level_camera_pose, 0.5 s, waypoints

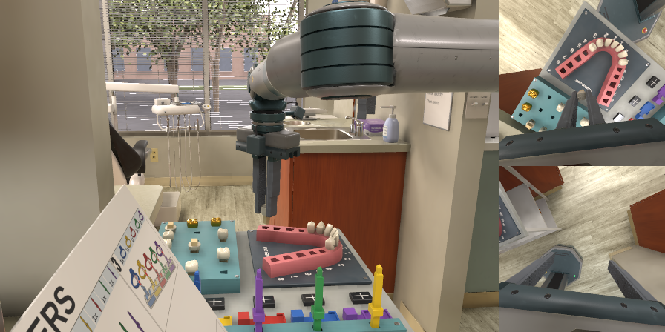R 345 146 1241, 0 100 0, 44 0 90, 128. L 34 297 828, -1 100 1, 75 1 -66, 19. Base. Camera 374, 0 24 97, 100 0 0
R586537560500600500544500590128 L508574457499600501575501434019 B500500500

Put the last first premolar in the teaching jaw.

R586536560500600500544500590128 L534576445501600501544500410012
